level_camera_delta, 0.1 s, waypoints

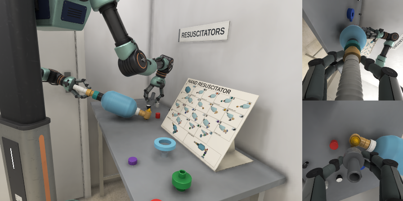R 16 280 1082, -29 96 4, -90 -25 -36, 38, tips 0 -28 145, 12 27 146, -12 29 146. L -363 243 1072, 93 32 -19, 35 -93 13, 32, tips 0 24 145, 12 -25 146, -12 -24 145. Base. Camera 396, 1 25 97, 100 -4 0

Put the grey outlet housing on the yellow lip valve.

R485494493511463503485t500524492i500481494m500479494 L500500500502501500485t500462482i500534483m500532484 B500500500
